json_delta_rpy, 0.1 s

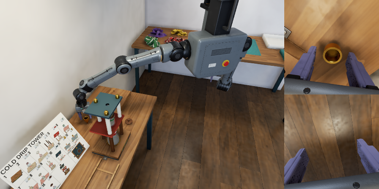R 329 -379 701, 0 0 -100, 58 82 0, 94. L 66 884 789, 0 -1 -100, 3 100 -1, 58. Base. Camera -976 717 1763, 76 -19 -62, -25 -97 -1

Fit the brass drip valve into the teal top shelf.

{"left": {"position": {"x": 0.4, "y": 0.2, "z": -5.2}}}
